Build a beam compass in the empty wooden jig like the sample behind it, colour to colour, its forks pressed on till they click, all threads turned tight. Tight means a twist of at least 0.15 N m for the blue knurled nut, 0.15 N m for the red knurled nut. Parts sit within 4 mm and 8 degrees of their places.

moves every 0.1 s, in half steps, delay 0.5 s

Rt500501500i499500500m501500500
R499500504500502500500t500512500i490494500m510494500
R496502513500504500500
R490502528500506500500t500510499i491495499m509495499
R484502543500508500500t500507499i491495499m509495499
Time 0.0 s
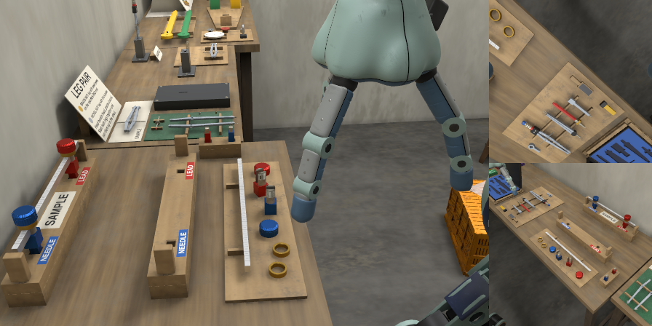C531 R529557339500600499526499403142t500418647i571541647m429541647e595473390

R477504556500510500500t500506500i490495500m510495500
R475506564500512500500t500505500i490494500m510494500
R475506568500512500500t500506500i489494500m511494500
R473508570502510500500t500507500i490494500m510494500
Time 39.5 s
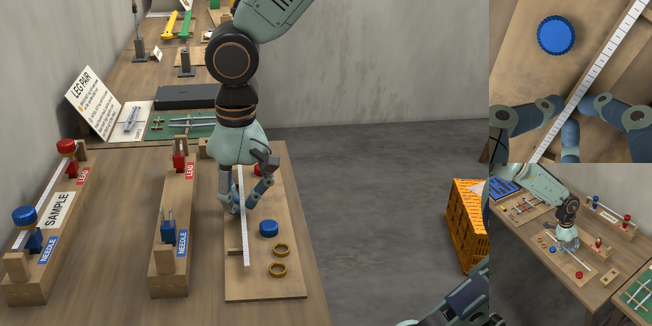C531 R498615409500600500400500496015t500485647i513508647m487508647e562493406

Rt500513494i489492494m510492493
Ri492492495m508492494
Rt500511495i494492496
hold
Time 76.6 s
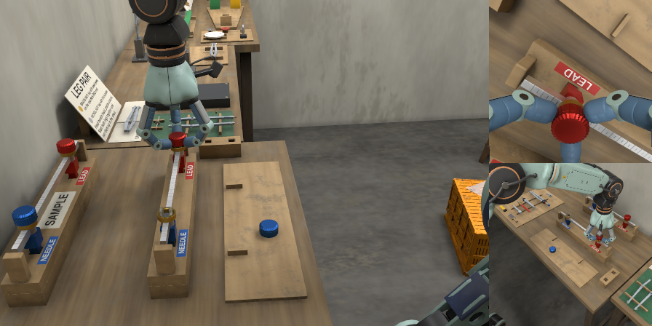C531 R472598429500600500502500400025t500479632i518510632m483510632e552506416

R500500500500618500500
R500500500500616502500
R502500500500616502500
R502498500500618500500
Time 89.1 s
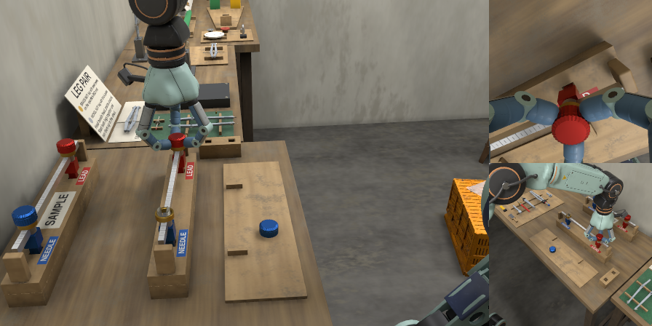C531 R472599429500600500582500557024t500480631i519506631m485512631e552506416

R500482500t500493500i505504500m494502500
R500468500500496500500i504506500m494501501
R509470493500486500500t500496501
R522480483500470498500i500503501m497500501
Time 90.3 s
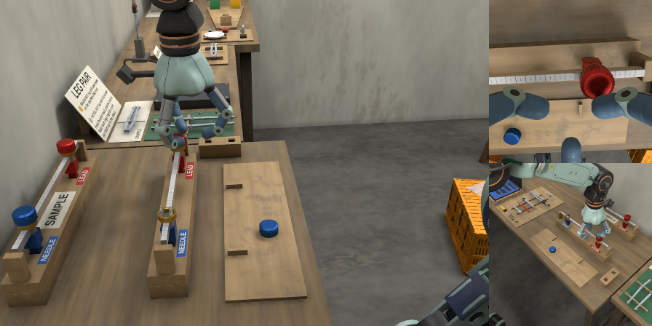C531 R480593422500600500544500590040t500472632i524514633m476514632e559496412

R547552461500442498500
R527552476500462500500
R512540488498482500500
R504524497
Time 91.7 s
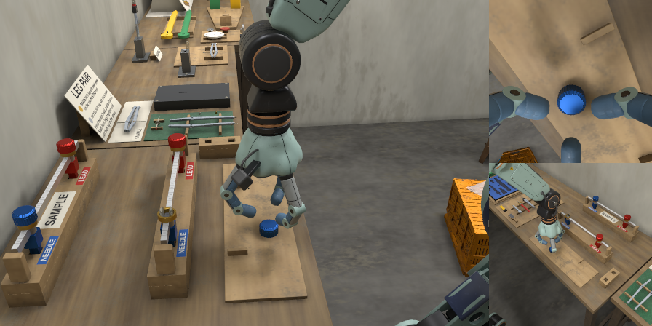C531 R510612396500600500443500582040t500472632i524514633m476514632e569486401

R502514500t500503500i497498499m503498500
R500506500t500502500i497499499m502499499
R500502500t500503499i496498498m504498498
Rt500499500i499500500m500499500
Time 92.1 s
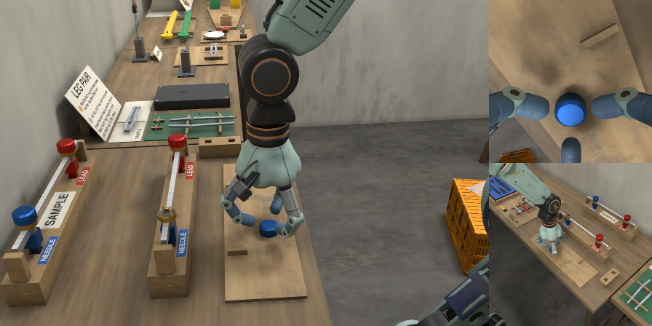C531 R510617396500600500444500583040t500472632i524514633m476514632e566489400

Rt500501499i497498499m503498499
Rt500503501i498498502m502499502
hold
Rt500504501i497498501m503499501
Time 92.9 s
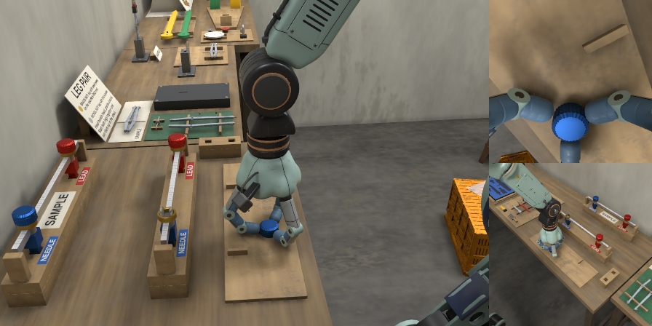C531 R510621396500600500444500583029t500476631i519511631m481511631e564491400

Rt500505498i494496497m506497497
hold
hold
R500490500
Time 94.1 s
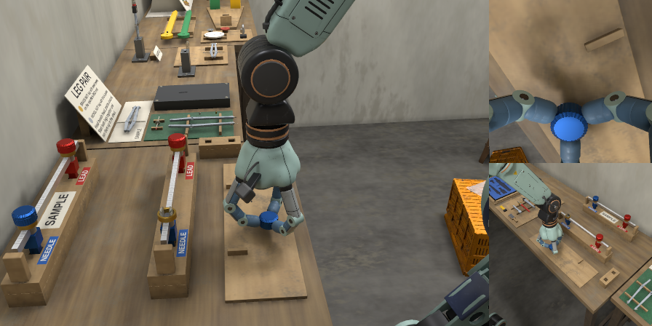C531 R509616396500600500435500576025t500479632i517510632m482510632e567489400

R463464483500390498500
R465466483500392500500
R465468483500392500500
R465470483500392500500
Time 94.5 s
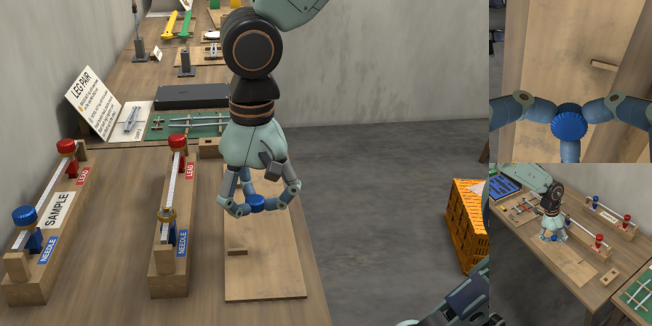C531 R503606393500600500401500515025t500479632i517510632m482510632e569487400

R465472483500394500500
R463474483500392500500
R463478483500392498500
R463480483500390498500
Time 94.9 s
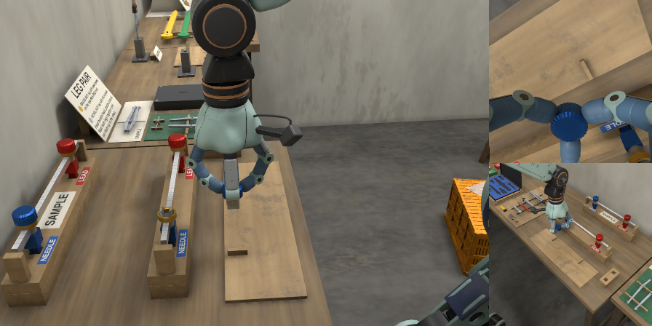C531 R495598389500600500423500436025t500479632i517509632m482510632e568488399

R465482483498392500500
R465484483498394500500
R465488483500392500500
R468494484500390500500
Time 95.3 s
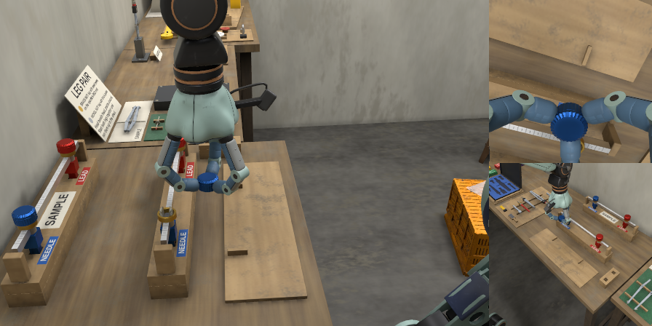C531 R488592386500600500494500400025t500479632i517509632m482510632e565491398

R472496488500396500500
R481500491500418500500
R489502493498446500500
R495510497498474500500
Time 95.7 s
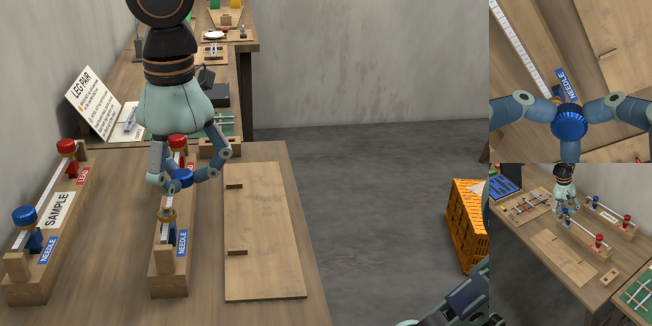C531 R480588382501600500569500428025t500479632i517509632m482510632e561496396

R498514500
R500510500
hold
hold
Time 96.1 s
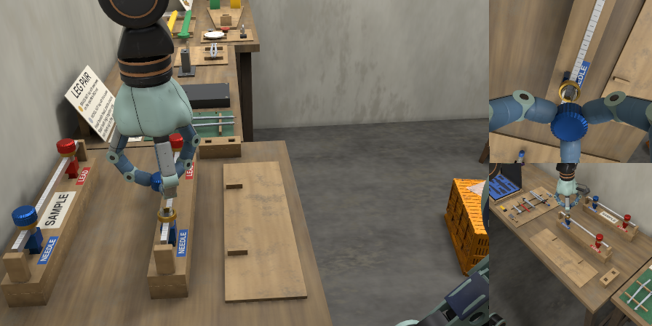C531 R474587379501600500599500488025t500479632i517509632m482510632e556501395

R502514502501500504500t500505497i494496496m507496497
R505526503501500506500t500506497i492495495m508496496
R504528501
R502524500500500502500
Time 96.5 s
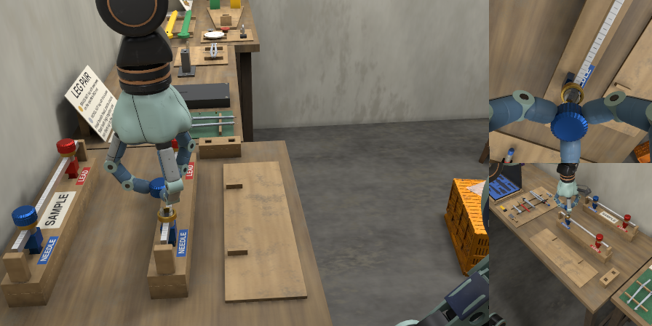C531 R474589379500600500600500495025t500479632i517510632m482510632e556502394

R500518500m508495495
R500512500
R500510500
R500510500500508500500
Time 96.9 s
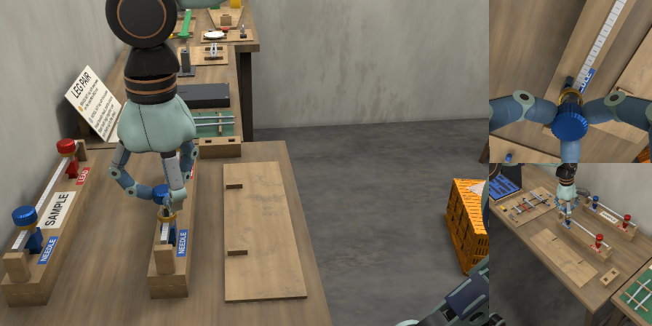C531 R474593380498600500600502495024t500479632i517509632m483510632e556502394

R500506500500550500500
R500504500500594500500
R500506498500614500500
R500506498500618498500
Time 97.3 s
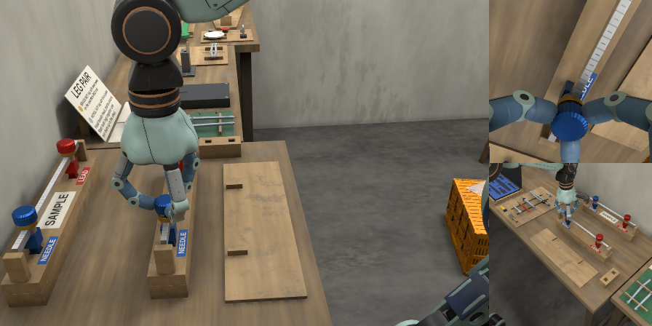C531 R475597380497600500600503495024t500479632i517509632m483510632e556502394

R500504500498620498500
R500504500498620500500
R500504500500616500500
R500504500500620500500
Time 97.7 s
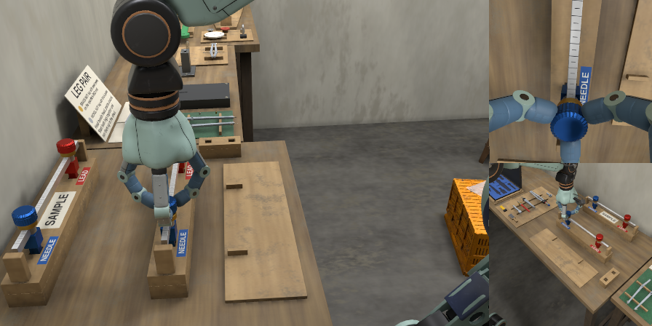C531 R474597380498600501587503450024t500479632i517509632m483510631e555503394

R500504500498620500500
R500504502498618500500
R500504502498618500500
R502504500500618500500
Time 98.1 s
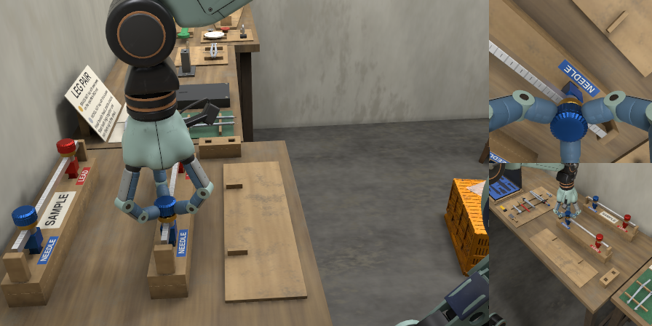C531 R474597379499600501515501401024t500479632i517509632m483510631e554504394

R502504500500618500500
R500504500500620500500
R500504500500620500500
R500504500500620500500
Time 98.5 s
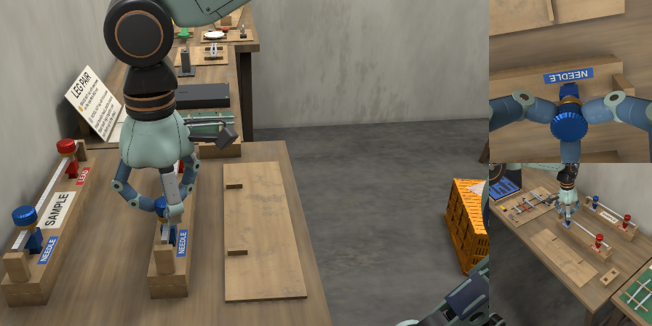C531 R474597380500600500432500427024t500479632i517509632m483510631e554505394

R502504500500618500500
R502504500500620500500t500506497m507495497
R500504500502618500500
R500506500502620500500
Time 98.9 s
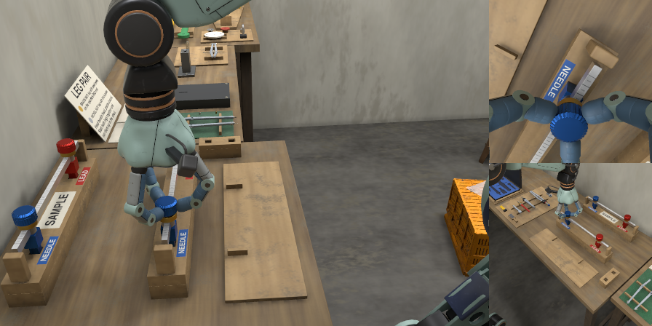C531 R474597380500600500400500507024t500479632i517509632m483510631e554505394

R500506500500618502500
R502504500500620502500
R502504500500618500500
R500504500500618500500
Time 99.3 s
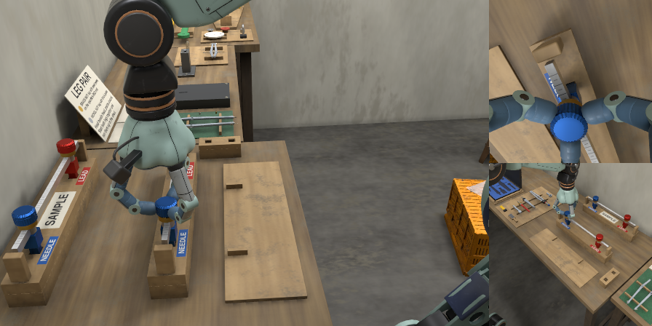C531 R474598379500600500444500583024t500479632i517509632m483510632e554505394

R500504500500620500500
R500504500500610500500t500505498i494496497m506496497
R500504500500568500500t500502499i498499499m502499499
R500504500502514500500t500499500i501501500m499500500
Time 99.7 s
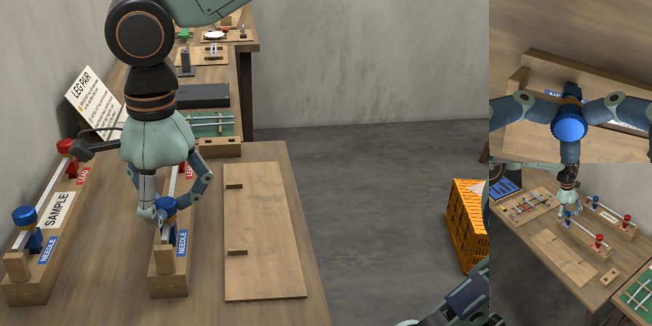C531 R474598380500600500529500596024t500479631i517509632m483510632e554505394

R500504500502454500500t500497500i502502500m497501500
R500504500500408498500t500496500i503502500m496502500
R502500500500388498500
R500500500500384500500
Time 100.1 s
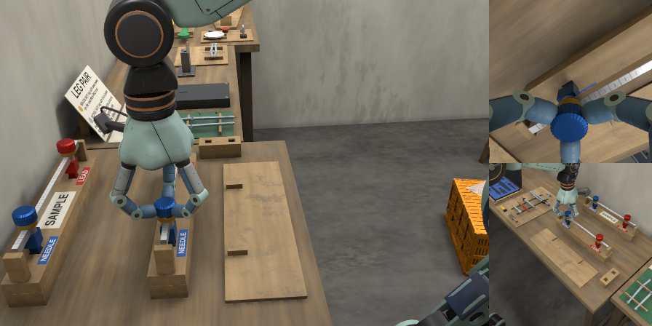C531 R474598380500600500590500544024t500479632i517509632m483510632e554505394

R500500500500382500500i502501500
R500500500500382498500t500500501
R500498500500382498500t500500501
R500500500498384498500i501501501m499501501
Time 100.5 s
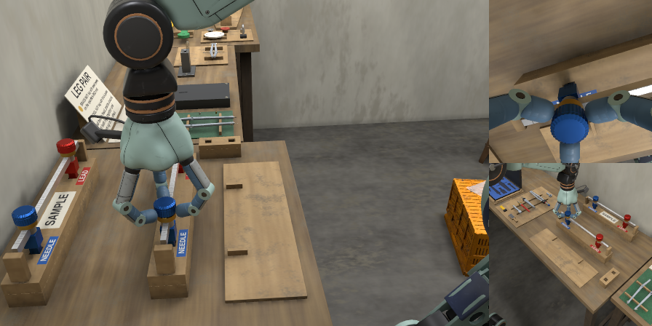C531 R474598380501600500563499578031t500475632i520512632m479511632e554505394

R500500500498384498500
R500500500500380500500
R500500500500382500500
R500500500500384498500
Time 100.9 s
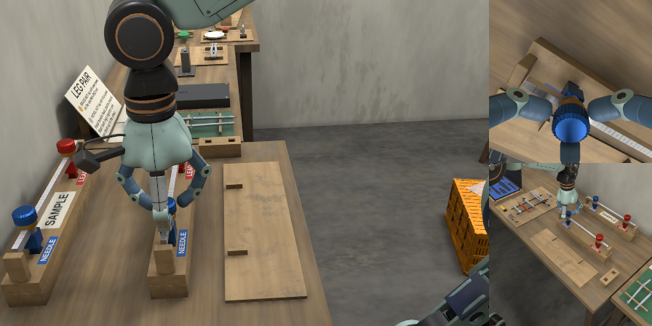C531 R474598379500600501478499598035t500475632i522512632m478512632e554505394

R500500500500382498500
R500500500500384500500
R500500500500382500500
R500500500500382498500
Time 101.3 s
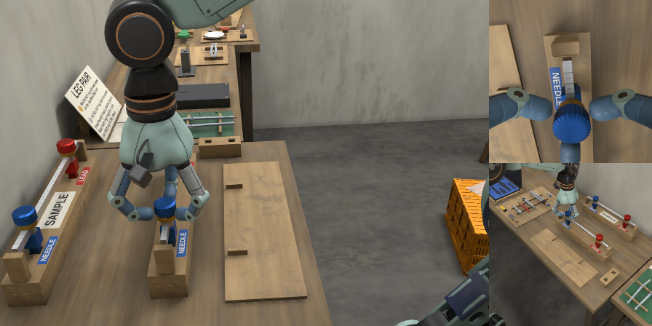C531 R474598379500600500410500544036t500474632i522513633m477513633e554505394

R500500500500382498500
R500500500500384500500
R500500500500384500500
R500500500500382498500
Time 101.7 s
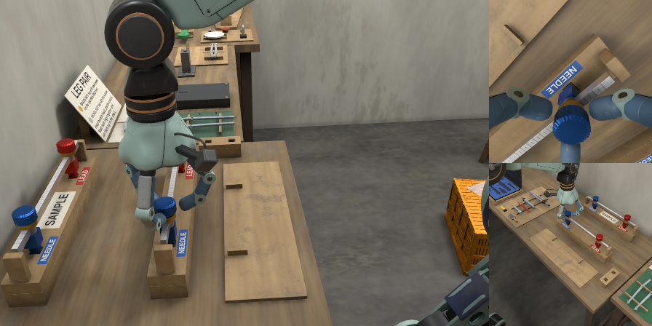C531 R474598379500600500409500457036t500474633i522513633m477513633e554505394

R500500500500380498500
R500500500500384500500
R500500500500384500500
R500500500500384500500
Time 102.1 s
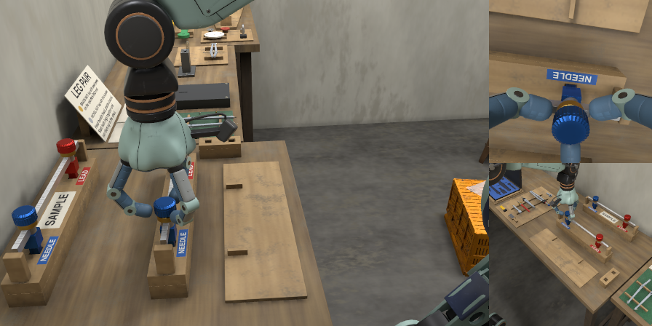C531 R474598379500600500476500403036t500474633i522513633m477513633e554505394

R500500500500384498500
R500500500500392498500
R500500500500434500500
hold
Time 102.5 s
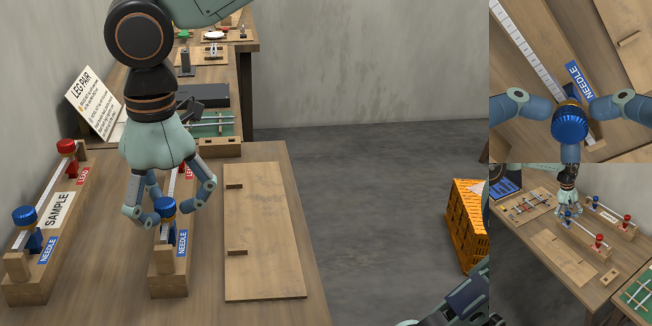C531 R474598379500600500562500422036t500474633i522513633m477513633e554505394

R500500500500496500500
hold
hold
R500500500500502500500t500505500i496497500m505497500
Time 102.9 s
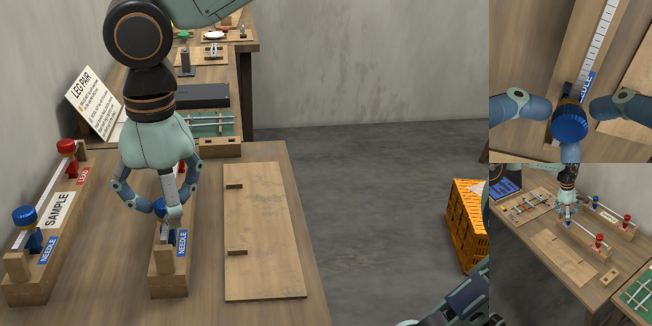C531 R474598379501600500600499491036t500474633i522513633m477513633e554505394

R500500500500512500500
R500500500500550500500i495497500m505497500
R500500500500592502500t500503500i495497500m505497500
R500502500500612502500t500500499i498499498m502499498
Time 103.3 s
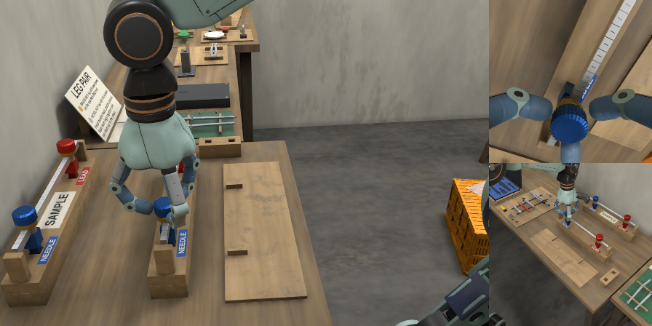C531 R474598380500600500600500496036t500475633i522513633m477513633e554505394

R500502500500616500500t500502498i495497496m505497496
R500502500500618500500t500505496i491496494m508495494
R500500502500618502500
R500498502500618502500t500505497
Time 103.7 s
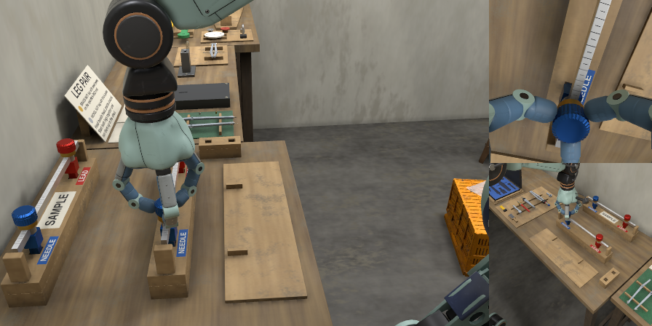C531 R474598380500600500595500469027t500479633i519510633m482511633e554505394

R500498500500618500500
R500498500500618500500
R500498500500618500500
R500500500500618502500
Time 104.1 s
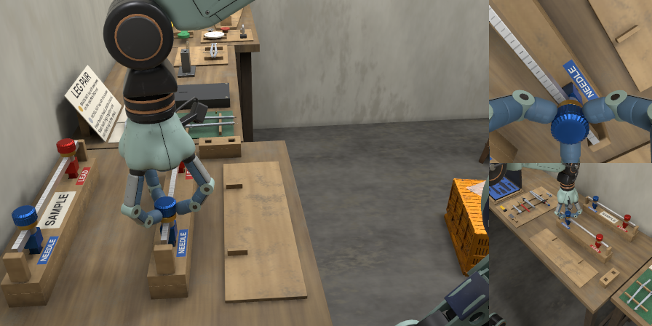C531 R474598379500600500537500407025t500479632i518510632m483510632e554505394

R500500500500616502500
R502498500500618500500
R500498500500618500500
R500500500500618500500
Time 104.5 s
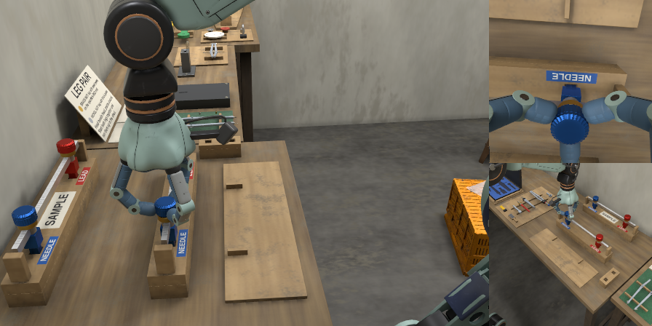C531 R474598380500600500449500414025t500479632i517510632m483510632e554505394

R500500500500618502500
R500500500500616502500
R502498500500616500500
R502498500500616500500
